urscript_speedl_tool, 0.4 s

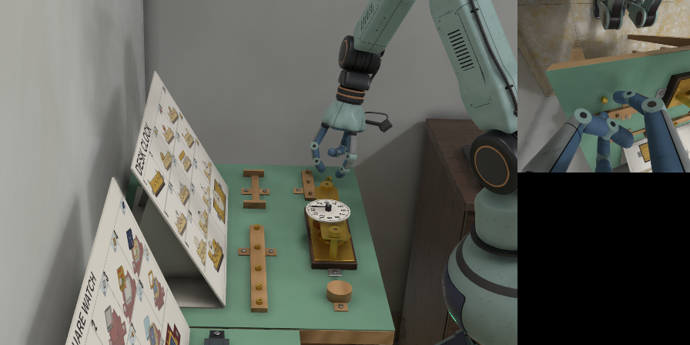R 196 857 1670, -16 96 -24, -53 -29 -79, 35, tips 0 28 101, 21 12 146, -21 12 147. Base. Camera 1687, 2 46 89, 100 -4 0

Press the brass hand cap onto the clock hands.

speedl(in_tool([-0.002, -0.003, 0.004, -0.34, -0.01, 0.00]), a=5)
rq_move(191)
set_thumb([0.000, 0.000, 0.003])
set_index([0.000, 0.000, 0.000])
set_middle([0.000, 0.000, 0.000])
set_base([0.000, 0.000, 0.000])
